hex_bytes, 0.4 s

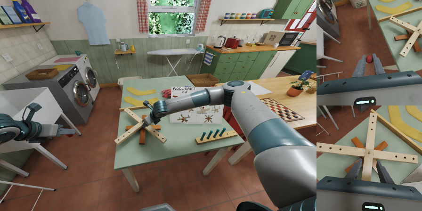R -77 583 488, -36 87 35, 69 0 72, 57. L -464 461 330, -2 83 56, 100 0 4, 27. Base. Head -10 40. Camera 682, 0 65 76, 100 0 0

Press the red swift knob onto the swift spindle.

631AC94D773284B9298EE8A1A158DD78880089ADD8800800800800800
